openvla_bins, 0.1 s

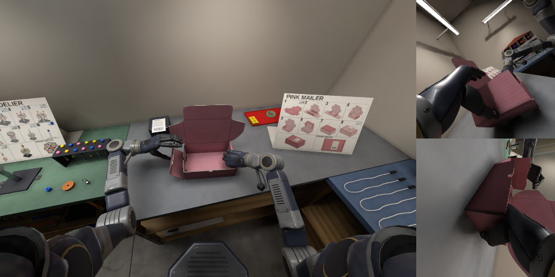R 119 110 717, -2 1 100, -100 3 -2, 4, tips 14 38 123, 20 56 125, 4 57 124, -12 58 121, -27 57 109. L -156 60 630, 81 34 48, -58 60 56, 96, tips 16 8 124, 21 -106 124, 4 -106 125, -13 -107 122, -28 -104 102. Base. Head 0 47. Camera 1423, 0 -68 -73

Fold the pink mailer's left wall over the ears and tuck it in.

128 128 128 128 128 128 0 128 128 128 128 128 128 128 128 128 128 128 128 128 128 128 123 134 134 128 126 130 255 128 128 128 128 128 128 128 128 128 128 128 128 128 128 128 128 128 128 128 128
